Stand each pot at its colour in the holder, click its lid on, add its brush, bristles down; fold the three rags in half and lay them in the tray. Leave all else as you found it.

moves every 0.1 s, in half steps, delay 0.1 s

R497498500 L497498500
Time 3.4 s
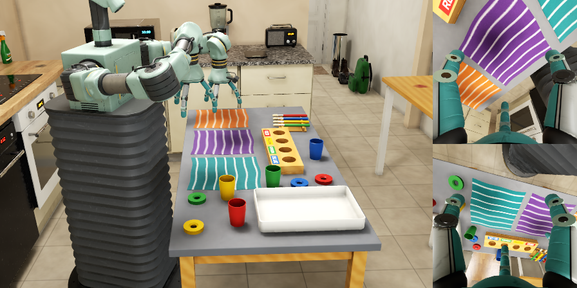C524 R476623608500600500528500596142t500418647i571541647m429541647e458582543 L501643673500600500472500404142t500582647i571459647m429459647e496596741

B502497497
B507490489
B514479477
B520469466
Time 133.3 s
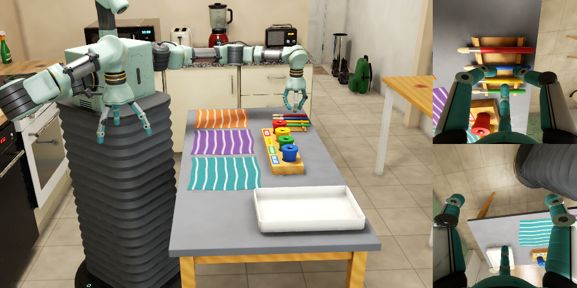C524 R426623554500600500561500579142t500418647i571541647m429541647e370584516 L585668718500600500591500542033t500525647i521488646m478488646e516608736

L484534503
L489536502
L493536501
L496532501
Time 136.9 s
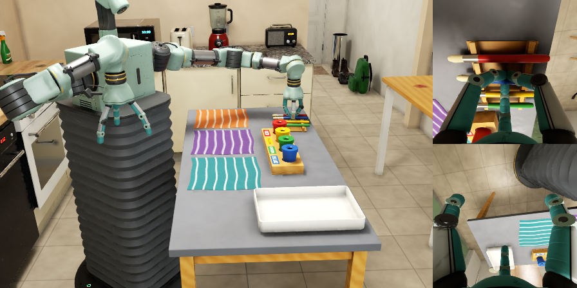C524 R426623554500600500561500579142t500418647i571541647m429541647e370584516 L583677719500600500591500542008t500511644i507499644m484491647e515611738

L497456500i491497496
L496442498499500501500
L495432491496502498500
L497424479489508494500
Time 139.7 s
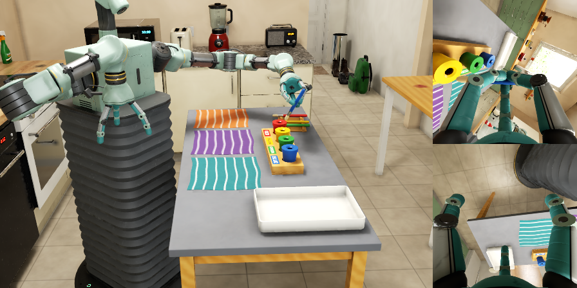C524 R426623554500600500561500579142t500418647i571541647m429541647e371584516 L573636642507538408577439481008t500510645i506499643m484492647e512619739

L476496414468528480500
L476496414470528479500
L477496413469526477500
L477496413469526477500
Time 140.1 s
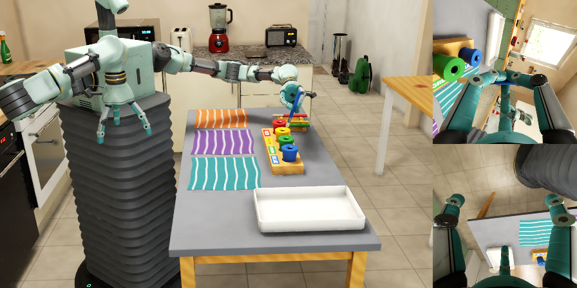C524 R426623554500600500561500579142t500418647i571541647m429541647e371584516 L569636627495521402566427481008t500510645i506499643m483492647e515629727

L479496414470526479500
L479496417471526480500
L480498427475524482500
L483500440478520485500
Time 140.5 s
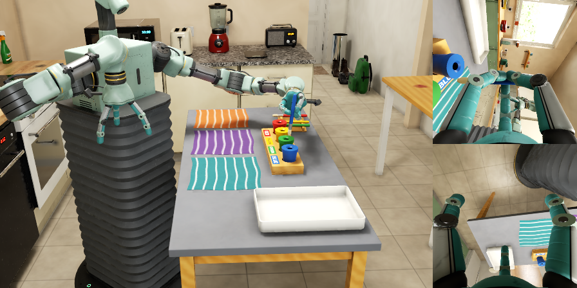C524 R426623554500600500561500579142t500418647i571541647m429541647e371584516 L565635613481505402554417485008t500510645i506499643m483492647e518635711

L486508458485514489500i492502496m515508492
L490516477
L495518491497502497500
L496512498
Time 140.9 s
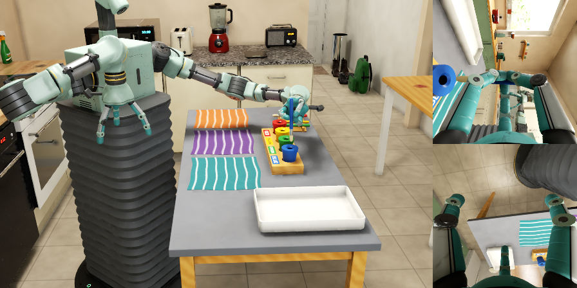C524 R426623554500600500561500579142t500418647i571541647m429541647e370584516 L564638607475500403549414488008t500510645i507499643m484491647e518637703

hold
hold
hold
L494504503
L494512503
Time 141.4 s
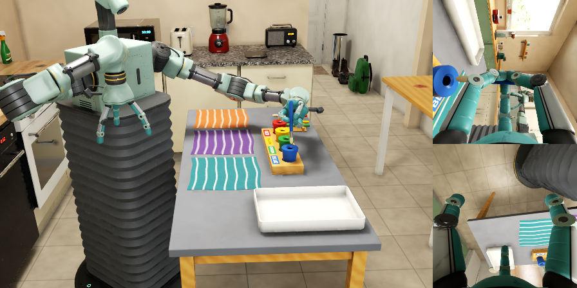C524 R426623554500600500561500579142t500418647i571541647m429541647e370584516 L564639607476500403549413488008t500510645i507500643m484491647e518638703

L493518504
L494520503
L496522501i491501495m514510492
L497522500
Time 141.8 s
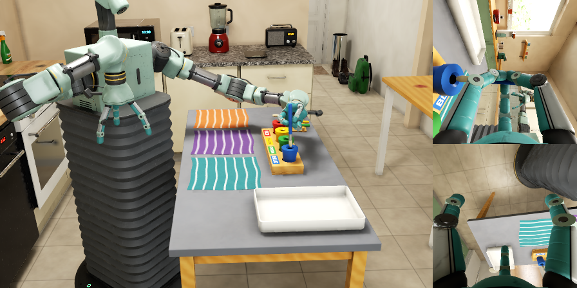C524 R426623554500600500561500579142t500418647i571541647m429541647e370584516 L563643608476500403549413488008t500510645i507499643m484491647e518639702

L497522500
L496522501
L496522501
L496522501
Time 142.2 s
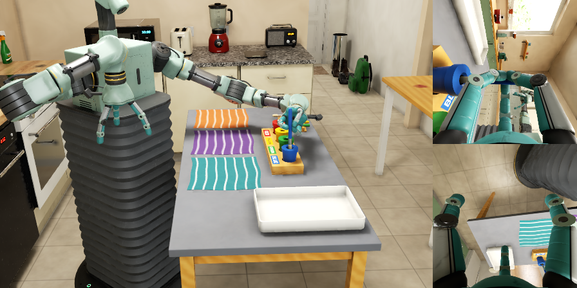C524 R426623554500600500561500579142t500418647i571541647m429541647e370584516 L563647607476500403549413488008t500510645i507500643m484491647e517641701

L496522501
L496518501
L497512500i491500496m514510492
hold
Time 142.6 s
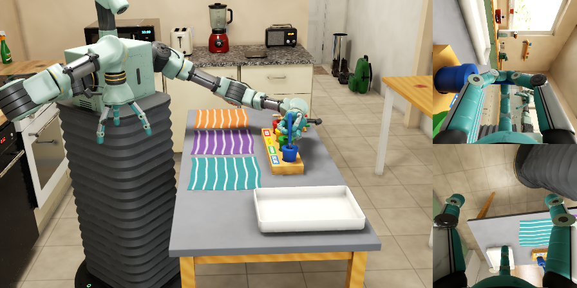C524 R426623554500600500561500579142t500418647i571541647m429541647e370584516 L563651607476500403549413488008t500510645i506499643m484491647e516642700

hold
hold
L497496503t500496498i493500497m510508494
Lt500499499i498500499m504503498
Lt500501500i501500500m499500500
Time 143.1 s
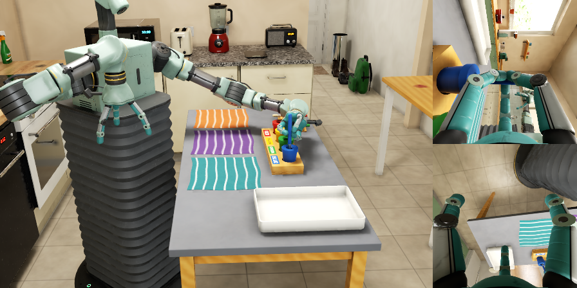C524 R426623554500600500561500579142t500418647i571541647m429541647e370584516 L563651607476500403549413488008t500511645i507499643m483491647e516642700

Lt500502500i502499500m499499500
Lt500503500i503498500m498499500
Lt500504500i504497500m497498499
Lt500512501i512491502m492495499
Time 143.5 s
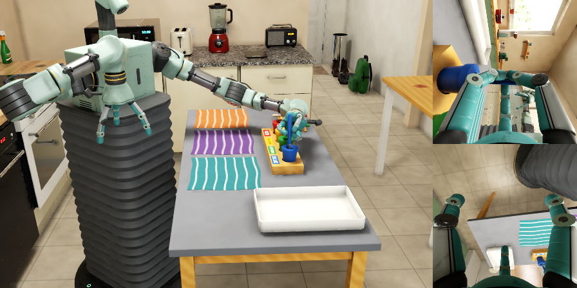C524 R426623554500600500561500579142t500418647i571541647m429541647e370584516 L563651607476500403549413488014t500514645i509498643m481490647e516642700

Lt500511502i512490503m494496500
Lt500509501i510492502m498498500
Li506495501
Lt500502500i503497501
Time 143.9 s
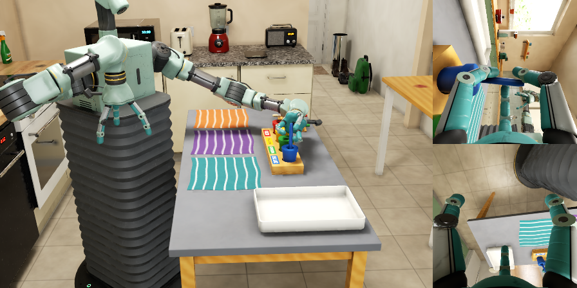C524 R426623554500600500561500579142t500418647i571541647m429541647e370584516 L563651607476500403549413488036t500526646i521489646m476486647e516642700

hold
hold
hold
L499492511
L502488523
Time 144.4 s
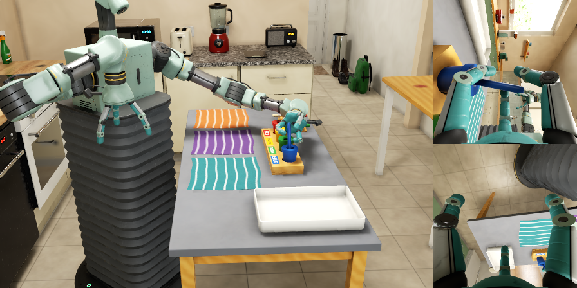C524 R426623554500600500561500579142t500418647i571541647m429541647e370584516 L563651608476500403549413488038t500527646i523486646m476486646e516642700

L505480541
L507476556
L510474564t500497499i496503498m505503498
L511476566504498502500t500498500i499501500m502501500
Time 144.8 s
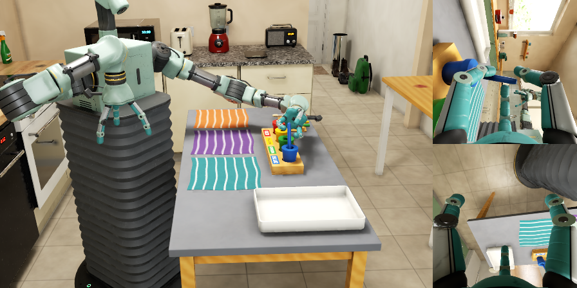C524 R426623554500600500561500579142t500418647i571541647m429541647e370584516 L565648616476500403549413488036t500526646i522487646m477487646e517640706

L510480559510492508500t500497500i496503499m504502499
L509484554516484512500t500500501i500500501m499500501
L507488550523478517500t500497499i496502499m504502499
L507488550527474518500t500501501i502499501m499499501
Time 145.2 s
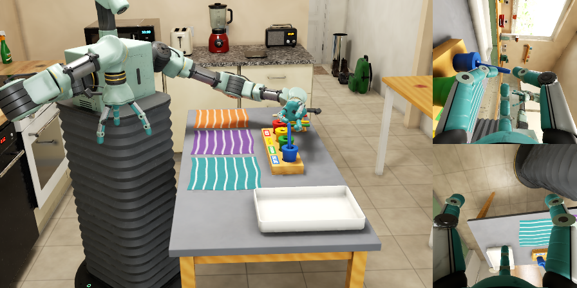C524 R426623554500600500561500579142t500418647i571541647m429541647e370584516 L568646625483507402555418485031t500524646i520489646m480488646e515637717

L507490553530472521500i502499501
L507492553530472521500t500502501
L507492553530472521500
L509492551530472521500
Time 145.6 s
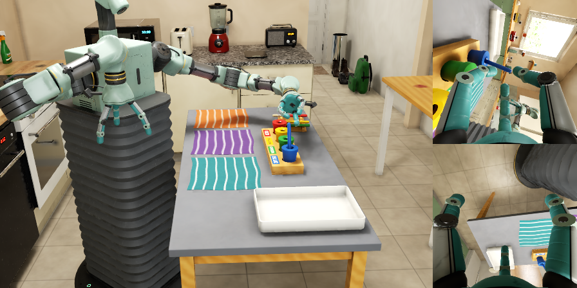C524 R426623554500600500561500579142t500418647i571541647m429541647e370584516 L570645634497523403567428481033t500525647i522488647m479488647e513631731

L512490552530472521500
L512492552530472521500
L509492551530472521500
L509492551530472521500
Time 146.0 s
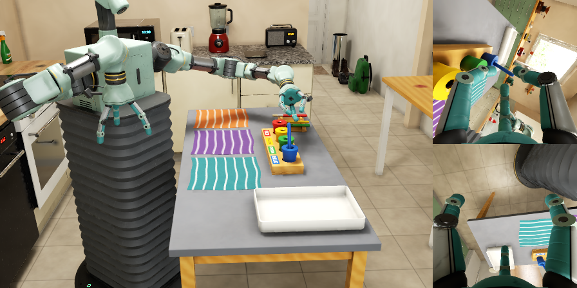C524 R426623554500600500561500579142t500418647i571541647m429541647e371584516 L573645643509540409579441481034t500525647i522488647m479488647e511621740

L509492551530472521500
L510492550530472521500
L510494550530472521500
L510494550530472521500
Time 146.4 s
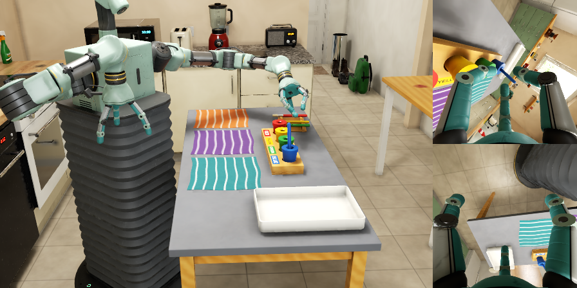C524 R426623554500600500561500579142t500418647i571541647m429541647e371584516 L575645652516557420588455486034t500525647i522488647m479488647e510613744

L510496550530472521500
L509498549530472521500
L507502550532472520500
L507506553532472520500
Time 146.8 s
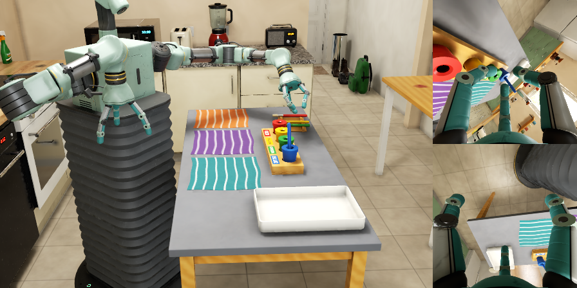C524 R426623554500600500561500579142t500418647i571541647m429541647e371584516 L577646661520573434595468494034t500525647i522488647m479488647e511609745

L509508557532472520500
L508512560530470521500
L507516561530472521500
L505518563530472521500
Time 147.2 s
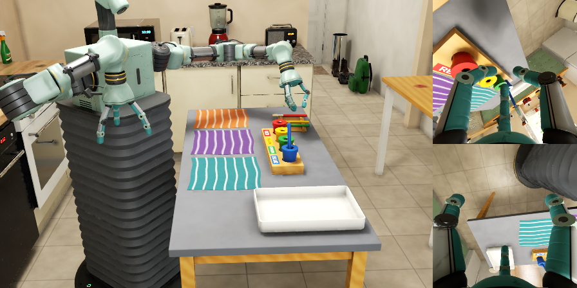C524 R426623554500600500561500579142t500418647i571541647m429541647e371584516 L579648671520585452598480506034t500525647i522488647m479488647e512606744

L504522561530472521500
L504524561532472520500
L504526561532472520500
L504528561531472523500
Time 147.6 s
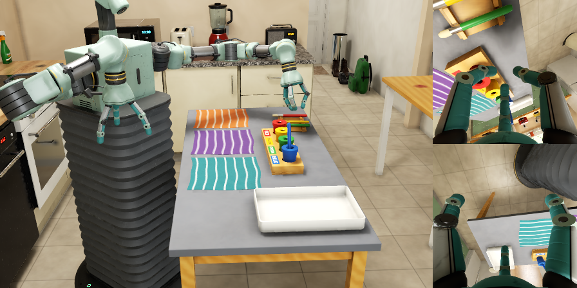C524 R426623554500600500561500579142t500418647i571541647m429541647e371584516 L580653682515594471598490519034t500525647i522488647m479488647e514605741

L504528561531472523500
L506526560530472521500
L503524554529474520500
L502524550526476517500
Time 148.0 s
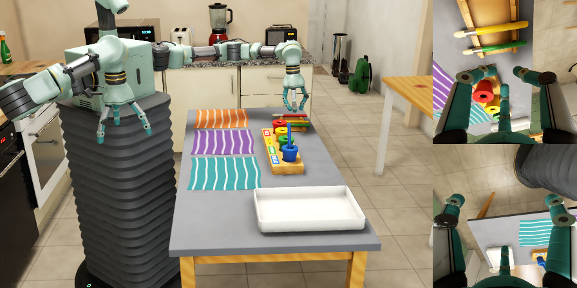C524 R426623554500600500561500579142t500418647i571541647m429541647e371584516 L581659693506599490594498534034t500525647i522488647m479488647e517604736

L501530537521482514500
L500534527515488508500
L498536513
L498532507
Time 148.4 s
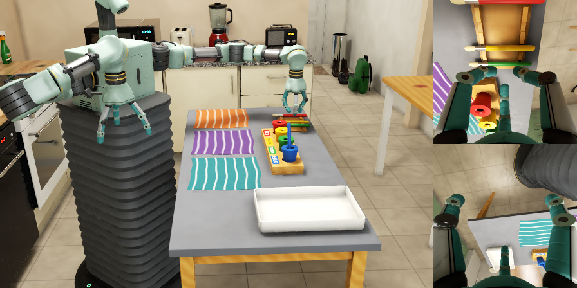C524 R426623554500600500561500579142t500418647i571541647m429541647e371584516 L582665699500600500591500542034t500525647i522488647m479488647e519606732

L497520503
hold
hold
hold
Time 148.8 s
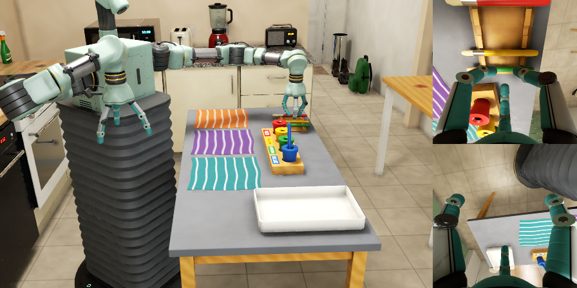C524 R426623554500600500561500579142t500418647i571541647m429541647e370584516 L582668699500600500591500542034t500525647i522488647m479488647e519607732

L497504500
L497516500
L497528500
L496534498
L496534498
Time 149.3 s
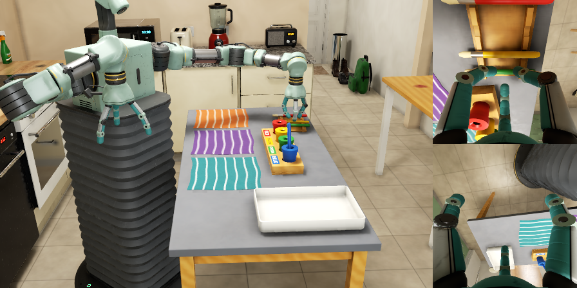C524 R426623554500600500561500579142t500418647i571541647m429541647e370584516 L582672699500600501591500542034t500525647i522488647m479488647e519609731

L496534498
L497530500
L497524500
L497514500
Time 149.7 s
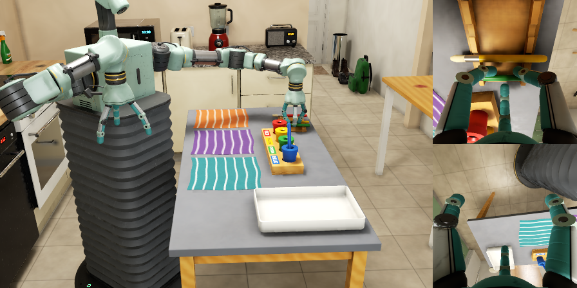C524 R426623554500600500561500579142t500418647i571541647m429541647e370584516 L582678699500600500591500542034t500525647i522488647m479488647e519611731

hold
hold
hold
Lt500495500i496502500m504502500
Lt500494500i495502500m504503500
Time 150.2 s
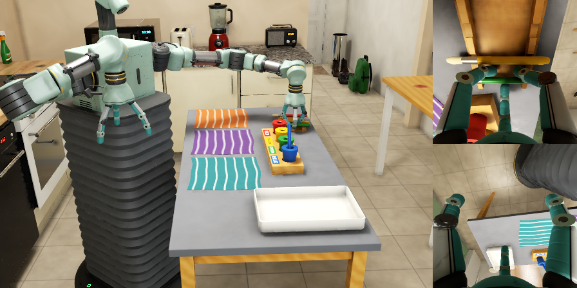C524 R426623554500600500561500579142t500418647i571541647m429541647e371584516 L582679699500600500591500542032t500524647i521488647m479488647e518612731

Lt500494500i495503500m504503500
Lt500494500i495503500m505503500
Lt500494500i495503500m505503500
Lt500494500i495503500m505503500
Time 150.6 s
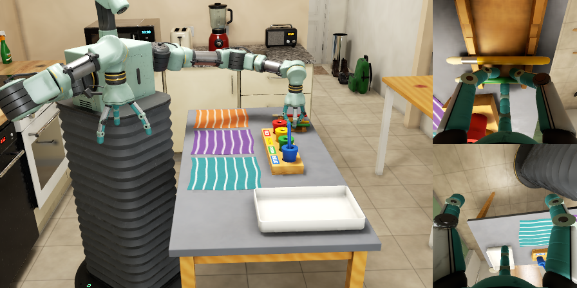C524 R426623554500600500561500579142t500418647i571541647m429541647e371584516 L582679699500600500591500542019t500516647i515491647m484491647e518612731

Lt500499499i495503499m501500499
Li494503499
Lt500501499i494503499
Li494502500
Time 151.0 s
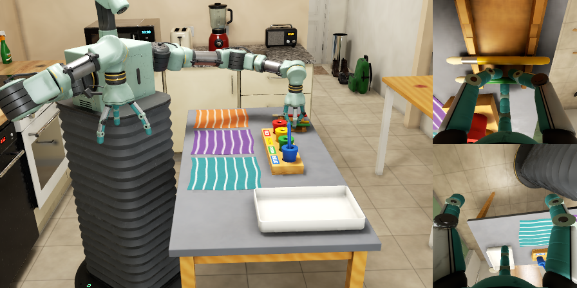C524 R426623554500600500561500579142t500418647i571541647m429541647e371584516 L582679699500600500591500542015t500515646i511495647m483490647e518612731

Lt500499500i498500499m503502499
Lt500495498i493503496m508505497
Lt500491496i489506492m513507493
Lt500490495i486507491m515508492
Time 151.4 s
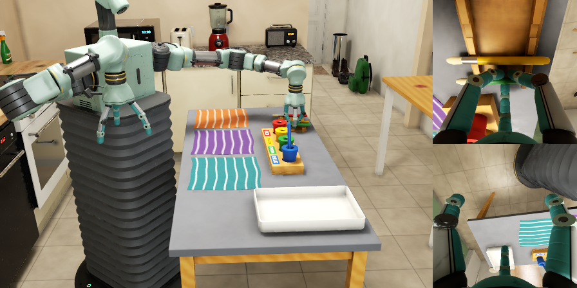C524 R426623554500600500561500579142t500418647i571541647m429541647e371584516 L582679699500600500591500542010t500512645i508498645m484492647e518612731

Li488504493m515508492
Li489501495m515509492
hold
Li489500495
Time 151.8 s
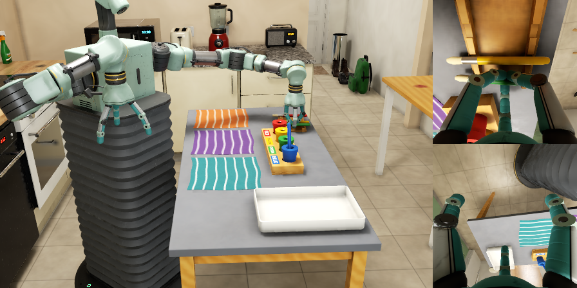C524 R426623554500600500561500579142t500418647i571541647m429541647e371584516 L582679699500600500591500542007t500511644i507500644m485492646e518612731

hold
hold
L497488500
L497478500
L497468500
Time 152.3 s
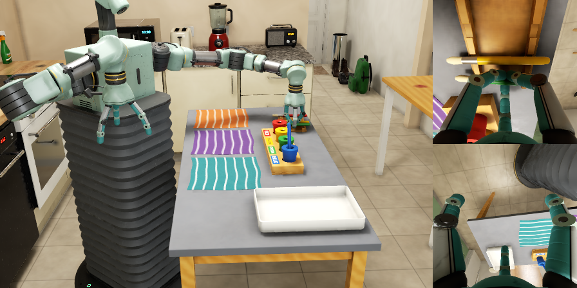C524 R426623554500600500561500579142t500418647i571541647m429541647e370584516 L582678699500600500591500542007t500511644i507500644m485492646e518611731

L496460501i488499495m514510492
L497448500
L497436497499502499500
L498426489493506495500
